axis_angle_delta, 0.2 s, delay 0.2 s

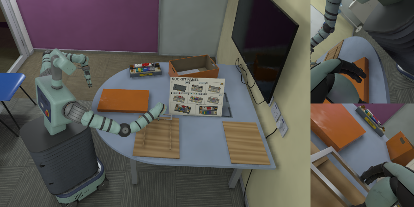R 643 -367 60, 0 0 -100, 68 74 0, 52, tips 13 8 105, 19 72 105, 5 72 105. L 377 221 130, 0 0 -100, 17 99 0, 54, tips 13 -6 104, 20 -72 106, 5 -73 105. Base. Camera -217 -1360 1419, 47 56 -68, 78 -63 2

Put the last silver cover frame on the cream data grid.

right position: -1.3 0.3 8.1; rotation: 0.62 0.78 -0.01 0.2; gripper: 3.7; thumb: 0.3 3.8 -1.1; index: -0.1 -2.1 -0.3; middle: 0.0 -2.1 -0.5
left position: 0.0 0.0 0.0; gripper: 5.3; thumb: 0.0 0.1 0.0; index: 0.0 0.0 0.0; middle: 0.0 0.0 0.0
